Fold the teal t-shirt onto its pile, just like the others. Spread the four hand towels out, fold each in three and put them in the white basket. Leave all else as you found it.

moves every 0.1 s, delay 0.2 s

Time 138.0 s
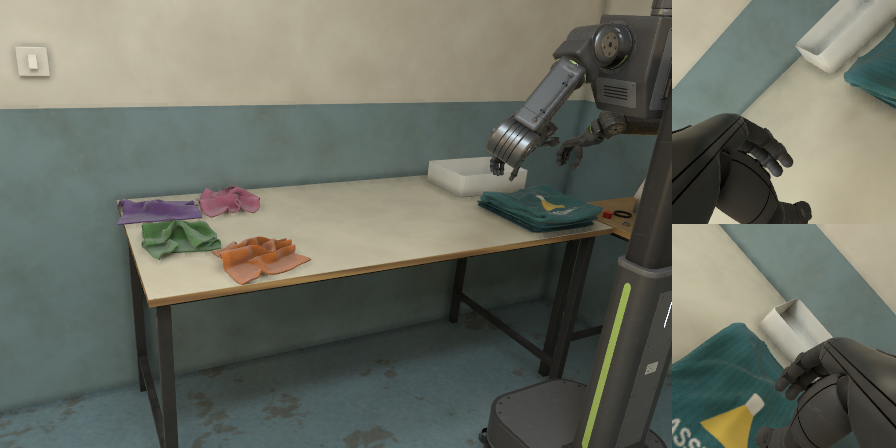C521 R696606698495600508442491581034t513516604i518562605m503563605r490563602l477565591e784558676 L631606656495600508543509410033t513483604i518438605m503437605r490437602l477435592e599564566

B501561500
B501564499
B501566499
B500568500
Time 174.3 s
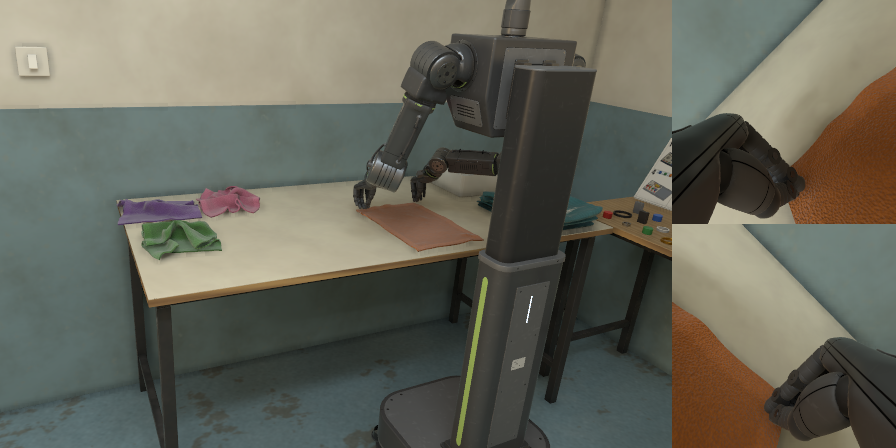C521 R583653733498600505457495590000t511536603i518538604m503540604r489538602l477540592e656596668 L535653709497600505543505410000t512464603i519465603m505461605r489462603l476460592e539597611

Li498504498
Rt503507498i500497499m500499500 Lt504491497i500503499m500502498
Rt502500500i501499500m500501501 Lt503500500i502497501m500500499
Ri501499500 Lt502502501m500499500
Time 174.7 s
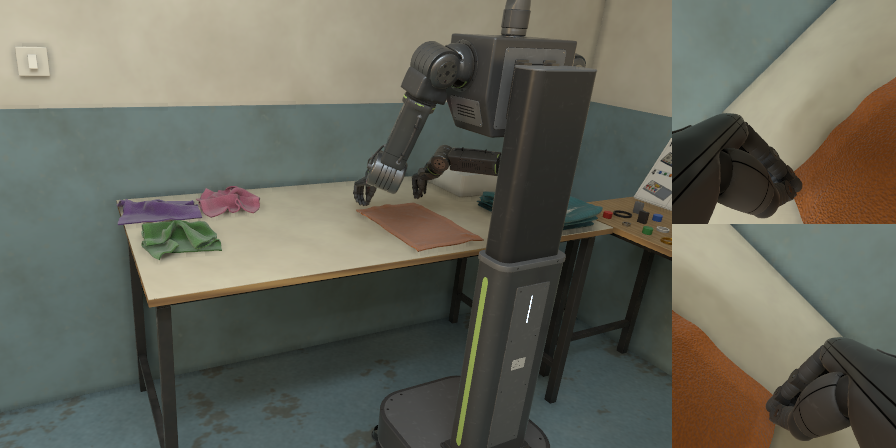C521 R583651733497600506457493590000t511536603i517541605m503540604r489542602l477543592e657596668 L535651708497600506543507410000t510463602i517464603m503460605r489458602l476457592e539597610

R500500500t501498499i500502500m500503500r500502501l500503501 L501500500t502504501i502494502m500497501r500497500l500497500
R499501501499500500500t501491501i501511502m500506500r500511501l499508501 L500501501499500500500t501511501i502487503m499488502r500491500l499490501
R498501503498500499500t501483501i501518502m499517502r500515501l499515501 L499501503498500500500t501518501i501479503m500483501r500480501l500482500
R498502504497500499500t500483501i500517501m500518501r500517500l499517500 L498502504497500499500t501518501i502478501m500481501r500485500
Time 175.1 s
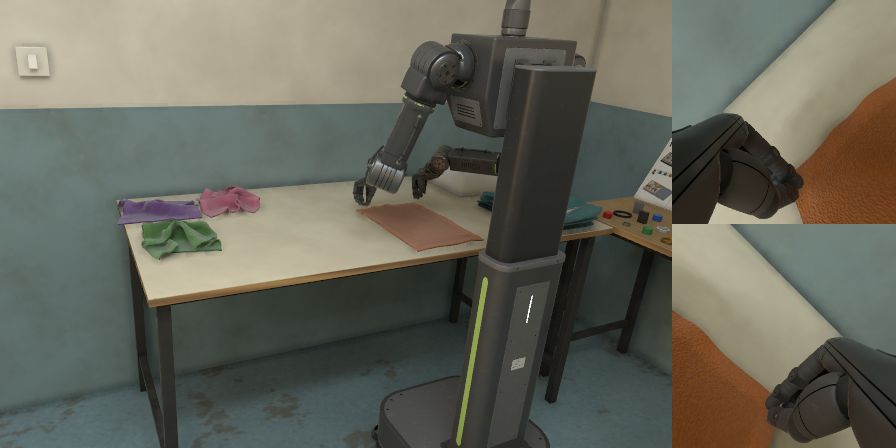C521 R583651733497600506457494590000t512532603i518544606m503544605r489546603l477547592e657596668 L535651708497600506543507410000t510468604i519459605m503455606r489455602l476453592e539597610

R498502505497500498500i499512499m500513500r500510499l501513499 L498502505496500498500t501511500i500485500m501488499r501492499l501492500
R498502505497500498500t500495500i499507498m501507499r500507499 L498502505496500498500i499491499r500495499l501494499
R498502505496500498500l501503499 L497502505496500498500i498497499
R497501505496500499500 L497502506496500498500t501500500
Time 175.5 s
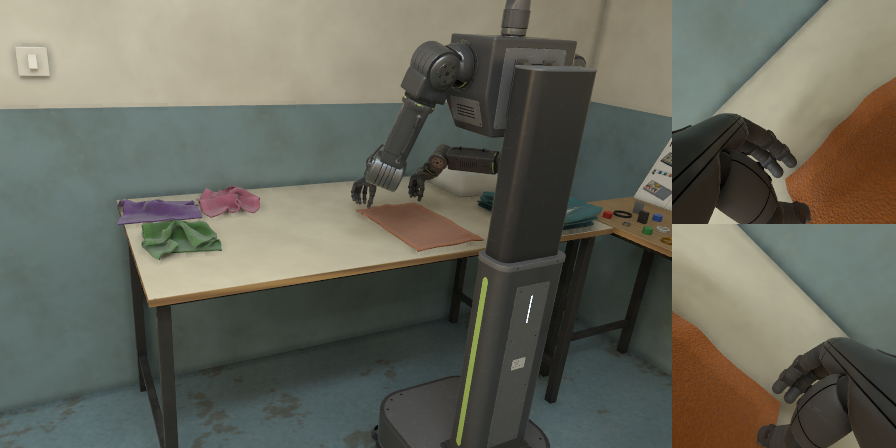C521 R582652735499600502457497590033t512516604i518561606m503561606r489562602l477564592e655595670 L535652710499600502543502410034t512484604i519437607m503437606r490440602l477438592e539596613

R497502505496500499500 L497502506496500498500i499500499
R497502505496500498500 L498502506496500499500
R498502505497500498500 L498501505497500499500
R499502504 L499501504498500499500
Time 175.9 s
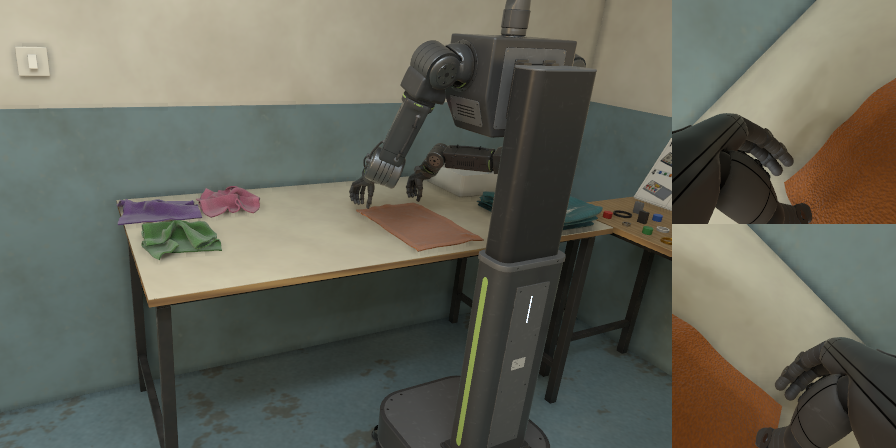C521 R581653736501600498457502590036t512515605i518563605m504563606r489564602l477565592e652594673 L534653712501600498543497410035t512485604i518437605m503436606r489437602l477435591e538594617

R499500502498500499500 L499501502
L499500500499500500500
hold
hold
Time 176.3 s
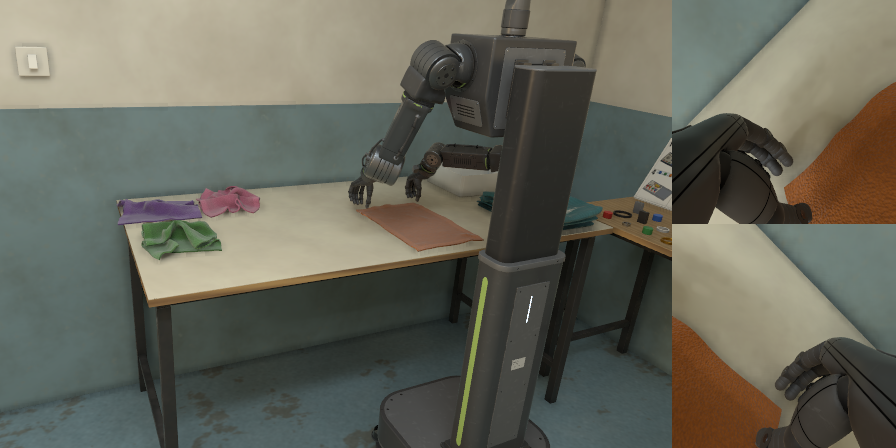C521 R581653737502600495457505590036t512515605i518563605m504563606r489564602l477565591e650593675 L533653713502600496543495410035t512485604i518437605m503436606r489437602l477435591e538594619

hold
R499506498501500501500 L501506499501500500500
R498512497502500501500 L501512498502500500500
R499515497 L501515498
R500513498 L501513498
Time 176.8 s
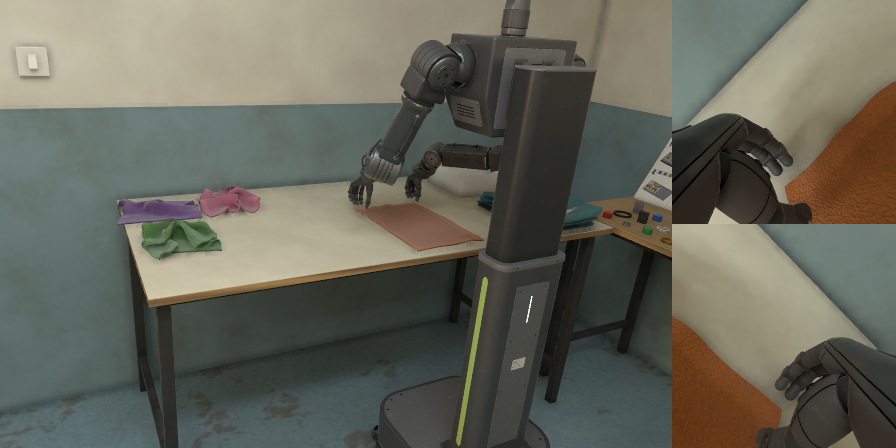C521 R581654737502600495457505590036t512515605i518563605m504563606r489564602l477565591e649593674 L533654713502600496543495410035t512485604i518437605m503436606r489437602l477435591e539594619

R500510499 L501510499
R500506499 L501506499
R500504499
Rm500501500 L501503499
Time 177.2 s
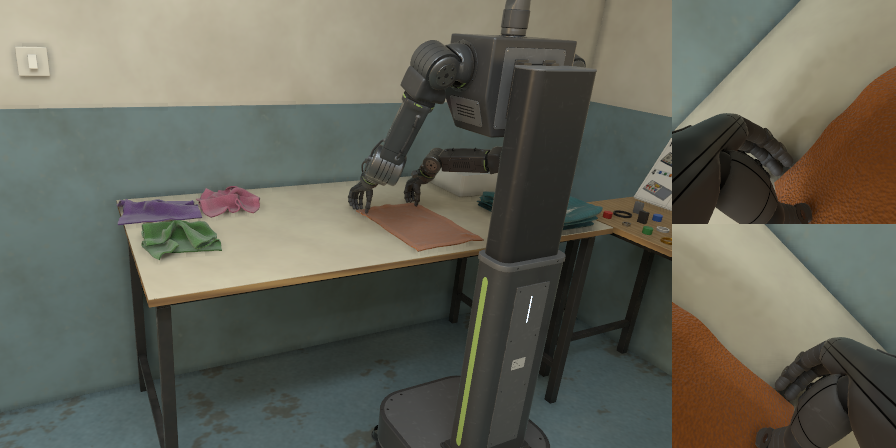C521 R580658737502600497457504590036t512515605i518563605m504563606r489564602l477565591e648593674 L533658713502600497543496410035t512485604i518437605m503437606r489437602l477435591e540594620

hold
Rt501501500 Lt501500501
hold
Lm501500500
Rt501505500i500496500m500495500r500495500l500494500 L500503499t501495500i500505500m500505500r500505500l500506500
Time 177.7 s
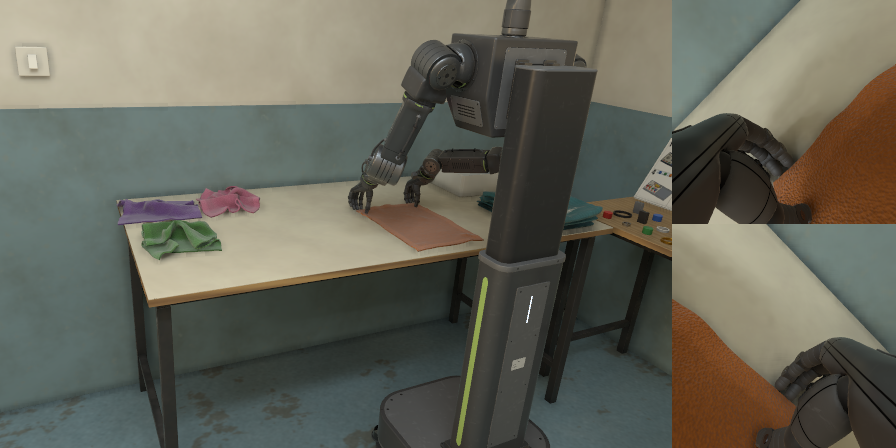C521 R580659737502600497457504590035t512515604i518563605m504563605r489564602l477565591e648593674 L533658713502600497543496410035t512485605i518437605m503437605r489437602l477435591e540594620

hold
Rt501505500i500496500m500495500r500495500l500495500 Lt501495500i500505500m500505500r500505500l500506500
Rt500505500i500496500m500495500r500495500l500495500 Lt501494500i500505500m500505500r500505500l500505500
Rt500505500i500496500m500495500r500496500l500495500 Li500505500m500505500r500505500l500505500
Rt500505500i500496500m500495500r500495500l500495500 Lt501499500i500505500m500505500r500505500l500505500
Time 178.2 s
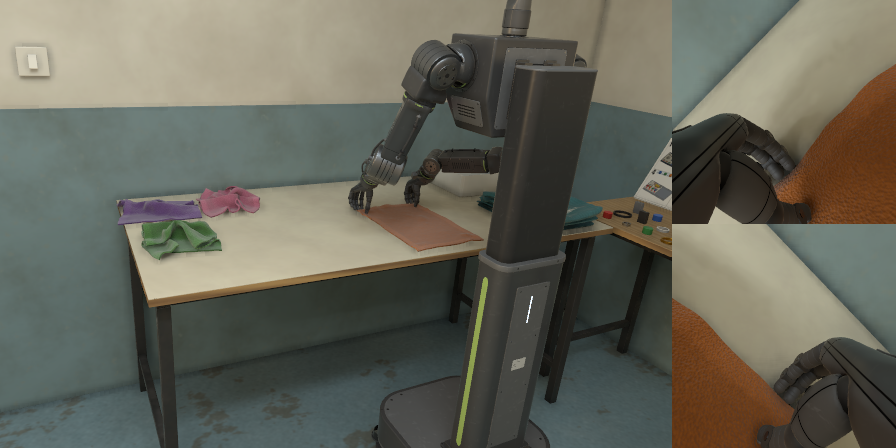C521 R580659737502600497457504590028t512518605i518559605m504557605r489558602l477559592e648593674 L534658713502600497543496410029t512484605i518442605m503442605r489442602l477441591e540594620

Rt501506500i500496500m500495500r500495500l500495500 Li500505500m500505500r500505500l500505500
Rt501506499i500496500m500495500r500495500l500495500 Li500505500m500505500r500505500l500504500
Rt501507499i500496500m500495500r500495500l500495500 Li500505500m500506500r500506500l500504500
Rt500507499i500496500m500495500r500495500l500495500 Li500506500m500506500r500506500l500504500
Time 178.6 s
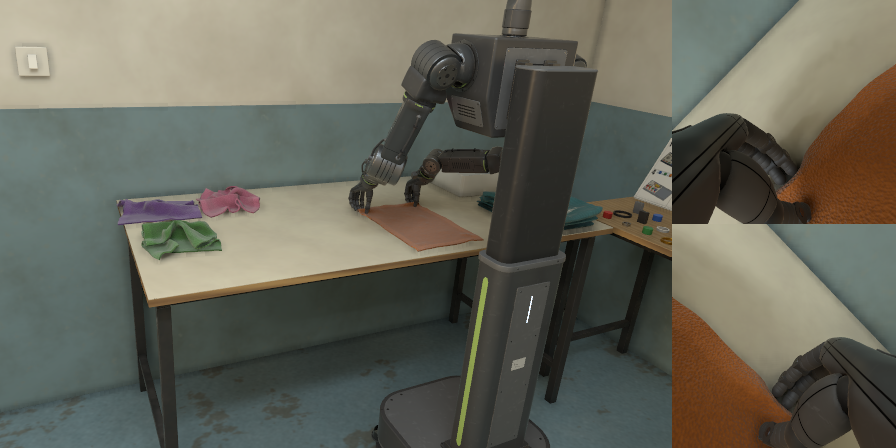C521 R580659737502600496457504590019t512521605i518554605m504551605r489552602l477552592e647593674 L533658713502600497543496410023t512484605i518448605m503448606r489448602l477448591e540594621

Rt500505500i500496500m500495500r500495500l500495500 Li500506500m500506500r500506500l500504500
Rt500505500i500496500m500495500r500495500l500495500 Li500506500m500506500r500506500l500505500
Rt500505500i500496500m500495500r500495500l500495500 Li500506499m500506500r500506500l500505500
Rt500506500i500495500m500495500r500495500l500495500 Li500506498m500506499r500505500l500505500
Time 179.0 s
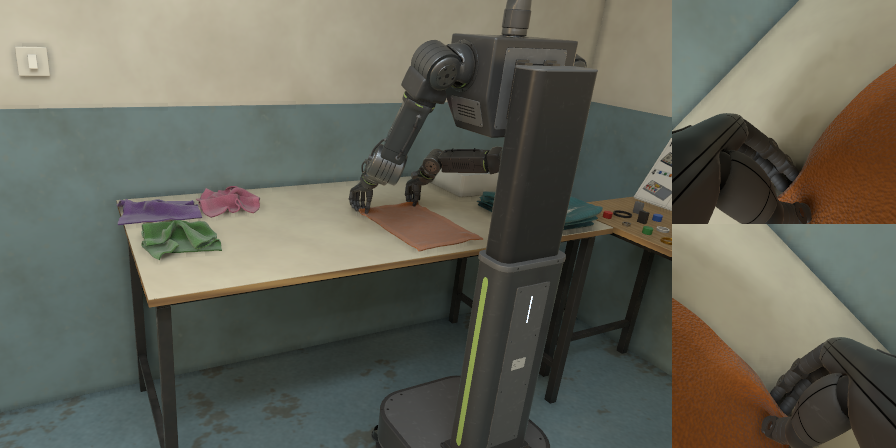C521 R580659737502600496457504590009t512526605i518549605m504545605r489546602l476546592e647593674 L533658713502600497543496410016t512484605i518455606m503455606r489456603l476453591e540594620

Rt501502500i500495500m500494500r500495500l501496500 Lt501489499m500502499l501505500
Ri500494500m500495499r500496500 Lt502481497i499506498m500503498
Ri500494499 Lt503473493i499509496m501504497
Ri500494498m500498499 Lt503476492i499510495m501505497
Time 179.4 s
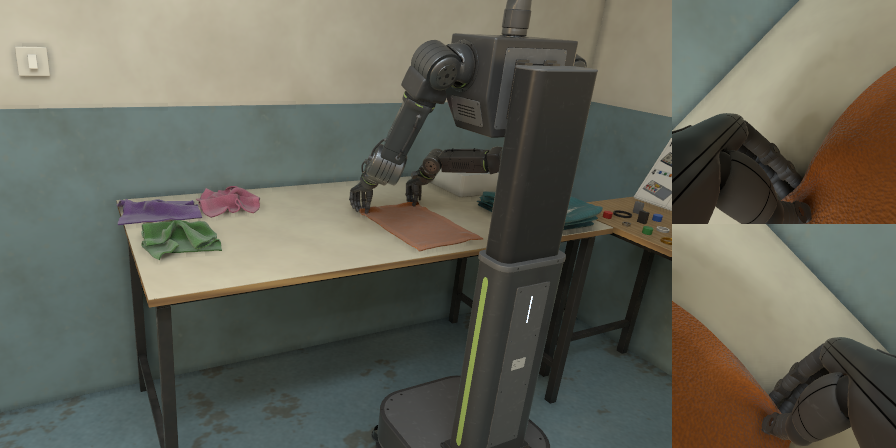C521 R580658737501600497457504590005t512526606i518545606m503541607r489540602l477541592e647593674 L533658713502600497543496410008t512482605i518461604m503461605r489461603l477459592e540594620

Rt501510498i499496499m500496498 Lt503477492i498511495m501507497
Rt502518495i499493497m501494497 Li497510495
Rt503526491i498489496m501492496 Li499511495
Rt503526490i498488495
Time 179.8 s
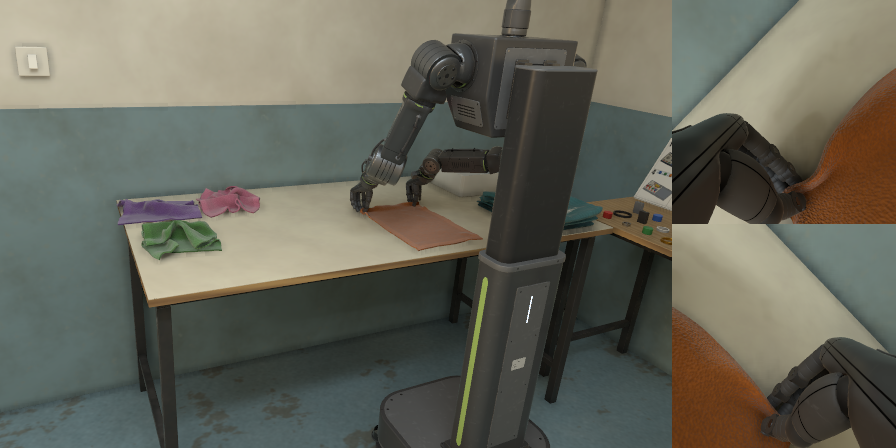C521 R580658737501600497457504590004t512525605i518543606m503541606r489538602l477540592e647593674 L533658713502600497543496410001t512475604i516462604m505461605r489461603l477460592e540594620

Rm501491495 Lt503477492
Rt504526490i500488495
hold
R501502499
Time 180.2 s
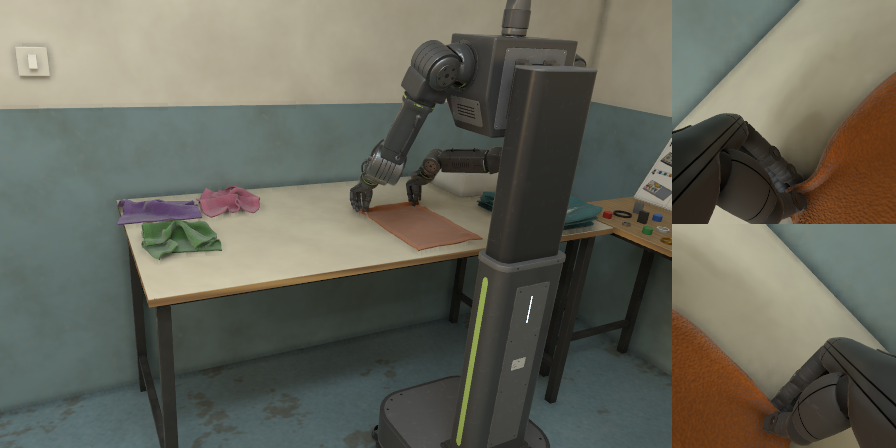C521 R580658737502600497457504590002t512527605i514542605m506541606r489538602l477540592e648593674 L533658713502600497543496410001t513476604i519462604m505461605r489461603l477460592e540594620

hold
R501502499
R501501499 L501502498
R502495497501500501500 L502496497501500501500
R503488495503500501500 L503488494502500502500
R505479491505500502500 L505478490504500502500
R507471487506500503500 L507470486506500503500
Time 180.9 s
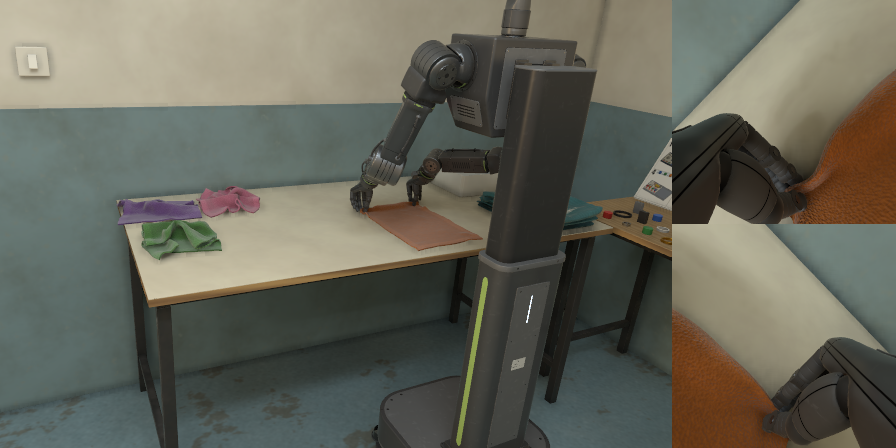C521 R580657736501600497457503590002t512527605i515542605m506541607r489538602l477540592e649594673 L534658712501600497543497410001t513475604i519462604m505461605r489461603l477460592e540594619

R509469482507500503500e527506487 L508468482507500503500e494506471
R510470480507500504500 L510469480508500503500e495505470
R512472478508500504500 L511472477508500504500
R513474476508500504500 L513473475509500504500
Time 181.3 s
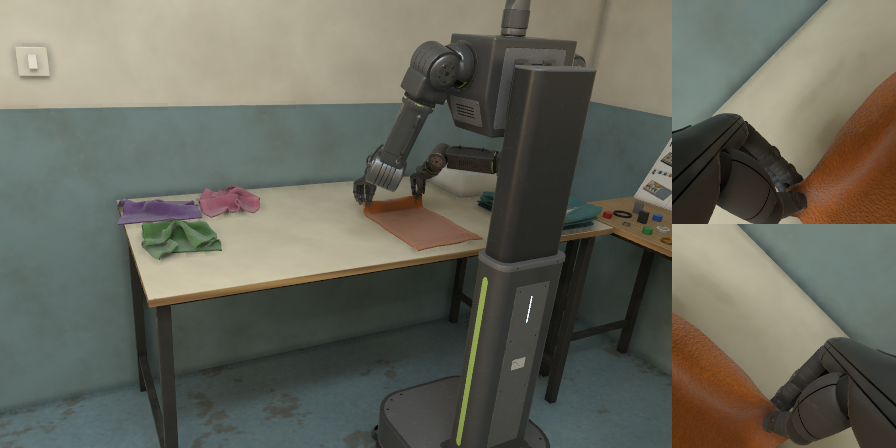C521 R583648732498600505457495590002t512528605i515542605m506541607r489538602l477540592e657596669 L536648708498600504543505410001t513475604i519462604m505461606r489461603l477460592e538596610

R514477473509500504500 L515476472509500504500
R515481470510500504500 L516479469510500505500
R516487468511500505500 L516486467511500505500
R517494468512500505500 L517493466511500505500
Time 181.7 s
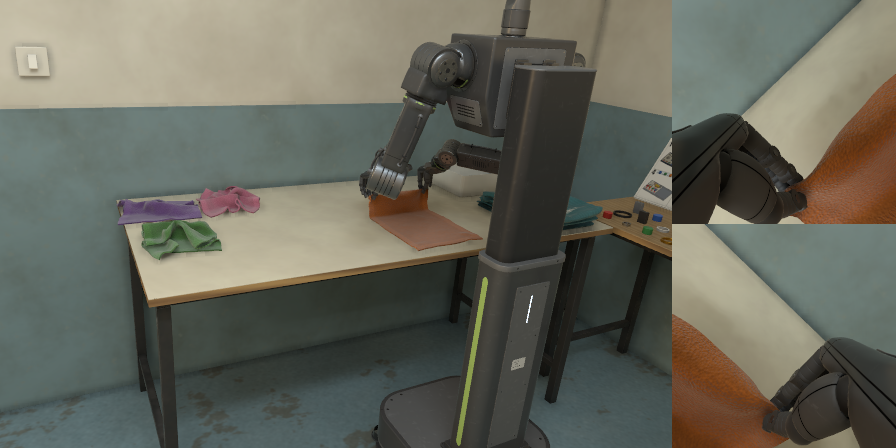C521 R587640724493599514457484589002t512528605i515542605m506541607r489538602l477540592e667598661 L540640700493599514543516411001t513475604i519462604m505461606r489461603l477460592e539598598

R517500467512500506500 L518500465512500506500
R518504466513500506500 L518504464513500506500e518499455
R517507466513500506500 L518508465513500506500e520497456
R516509467513500506500 L517510467513500506500
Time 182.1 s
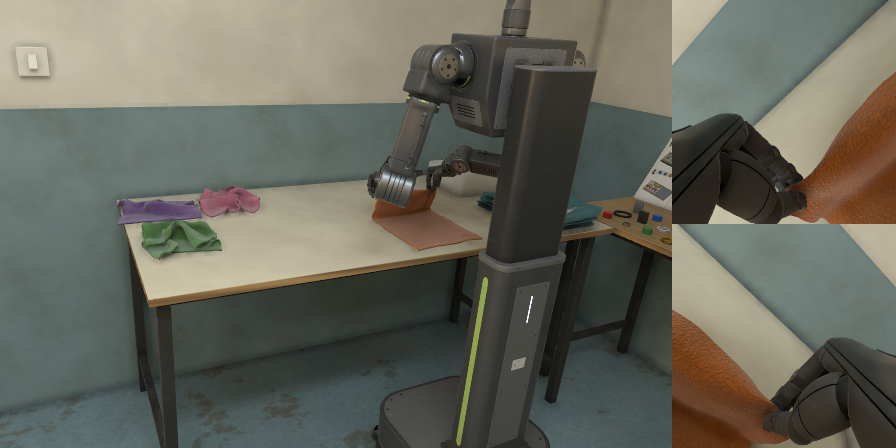C521 R592639715487595527459470586002t512528605i515542605m506541607r489538602l477540592e675598648 L546639689487595527541530414001t513475604i519462604m505461606r489461603l477460592e544599583

R514514470512500505500e511496459 L516514470512500505500
R513518474510500504500e506496461 L514519473510500505500
R512524476509500504500e500497465 L513525475509500504500
R510528479508500504500 L512529478508500504500
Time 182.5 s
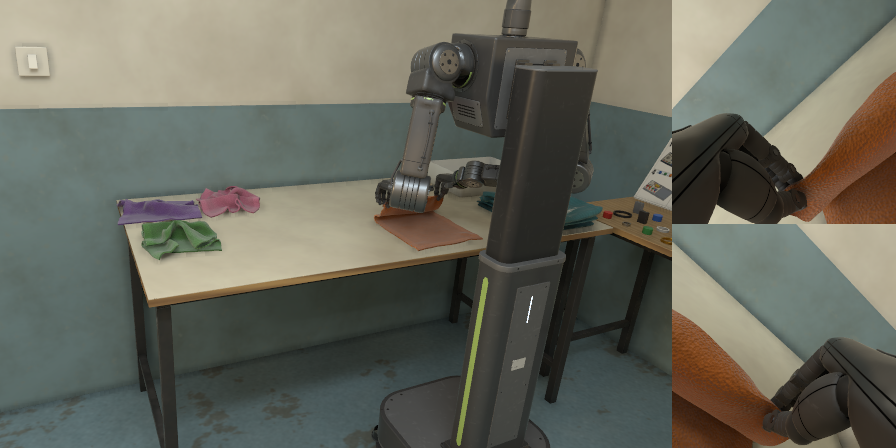C521 R597643705481590540461456581001t512528605i515543605m506541607r489538602l477540592e680597635 L551642680481590540539544419001t513475604i519461604m505461606r489461603l477460592e552597571

R508528482507499503500 L510529482507501503500
R505524486505499502500 L508525487505501503500
R503515492 L504516493
L502508497
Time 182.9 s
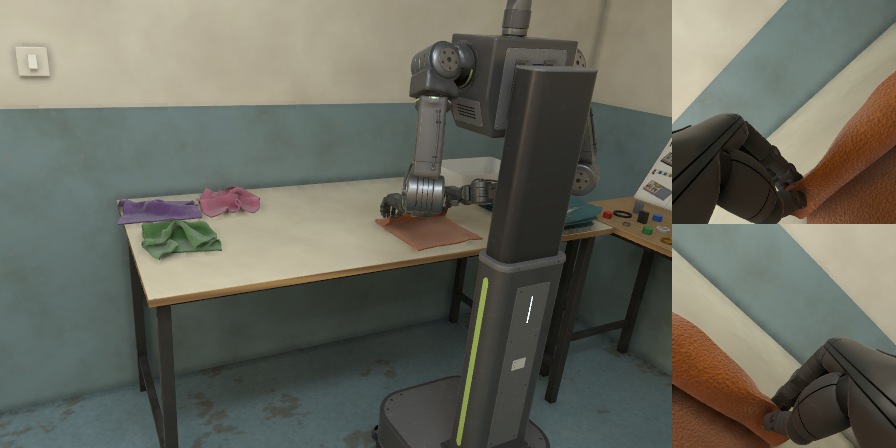C521 R600651700477586547463448577001t512528605i515543605m506541607r489538602l477540592e678597626 L554651674478585547537552423001t513474604i519461604m505461606r489461603l477460592e558597568

R501503499
hold
hold
hold
